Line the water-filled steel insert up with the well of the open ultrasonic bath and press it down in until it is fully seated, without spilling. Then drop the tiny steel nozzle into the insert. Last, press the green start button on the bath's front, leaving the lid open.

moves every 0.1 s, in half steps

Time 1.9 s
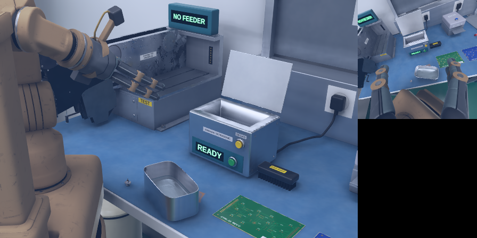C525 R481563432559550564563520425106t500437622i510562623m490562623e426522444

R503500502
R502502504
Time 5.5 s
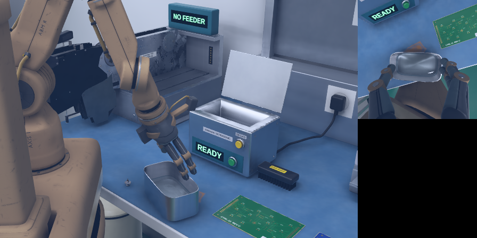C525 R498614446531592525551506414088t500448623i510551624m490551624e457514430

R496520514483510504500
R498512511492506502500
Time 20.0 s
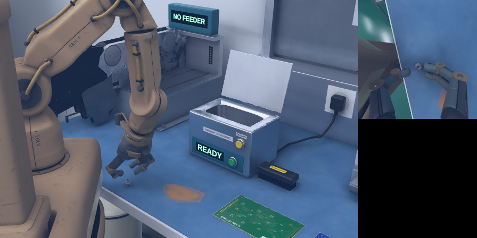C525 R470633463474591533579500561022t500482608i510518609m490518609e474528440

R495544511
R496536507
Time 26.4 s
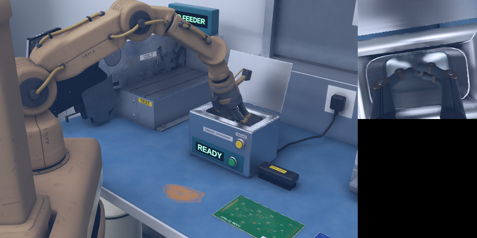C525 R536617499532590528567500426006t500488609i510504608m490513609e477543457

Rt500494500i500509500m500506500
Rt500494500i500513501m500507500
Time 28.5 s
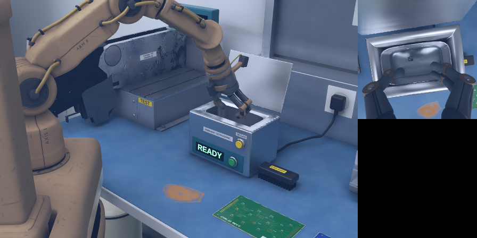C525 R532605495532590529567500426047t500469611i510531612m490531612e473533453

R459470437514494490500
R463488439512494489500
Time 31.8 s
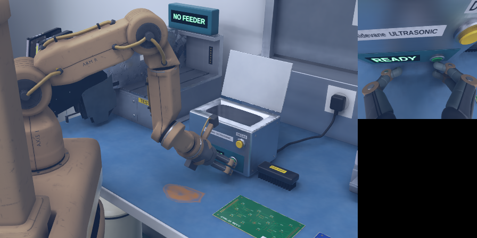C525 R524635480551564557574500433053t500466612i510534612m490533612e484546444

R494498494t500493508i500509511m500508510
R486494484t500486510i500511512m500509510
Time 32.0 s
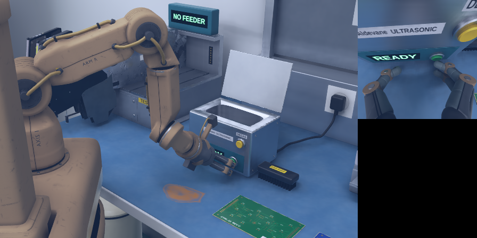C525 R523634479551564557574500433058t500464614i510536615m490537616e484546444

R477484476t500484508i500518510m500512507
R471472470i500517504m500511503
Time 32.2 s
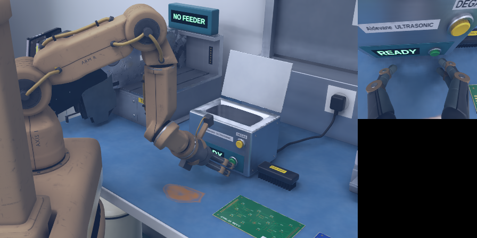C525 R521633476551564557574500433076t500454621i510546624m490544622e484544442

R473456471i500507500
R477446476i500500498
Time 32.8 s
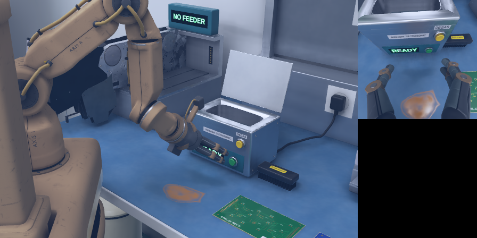C525 R515620469551564557574500433090t500447622i510552623m490552623e477531436

hold
hold
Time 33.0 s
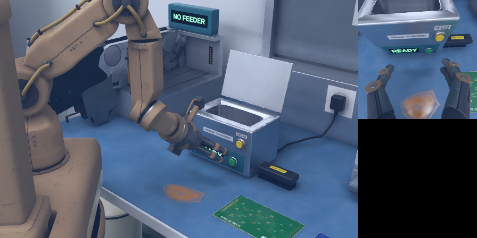C525 R515620469551564557574500433090t500447622i510552623m490552623e477530436

hold
hold
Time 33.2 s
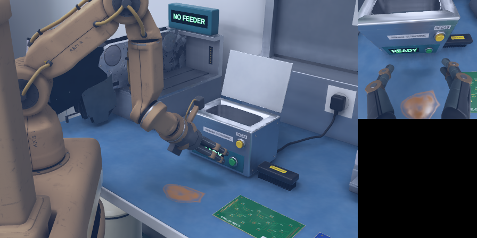C525 R515620469551564557574500433090t500447622i510552623m490552623e477531436

hold
hold
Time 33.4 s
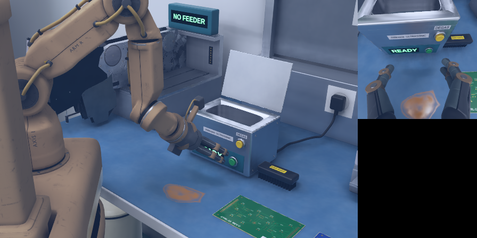C525 R515620469551564557574500433090t500447622i510552623m490552623e477531436

hold
hold
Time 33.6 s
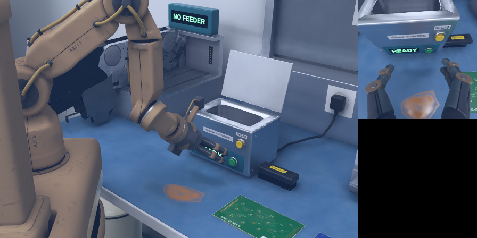C525 R515620469551564557574500433090t500447622i510552623m490552623e477531436

done
